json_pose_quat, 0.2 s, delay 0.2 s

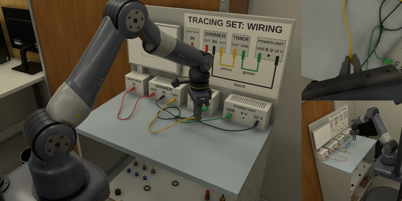R 556 -195 80, 0 0 -100, 75 66 0, 11. Base. Camera -305 -578 663, 72 50 -48, 55 -83 -3
{"arm": {"position": [0.556, -0.195, 0.080], "rotation": [0.001, -0.415, -0.910, 0.002], "gripper": 0.011}, "base": [0.000, 0.000, 0.000]}

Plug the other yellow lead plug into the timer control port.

{"arm": {"position": [0.621, -0.132, 0.068], "rotation": [-0.003, -0.119, -0.993, -0.003], "gripper": 0.000}}
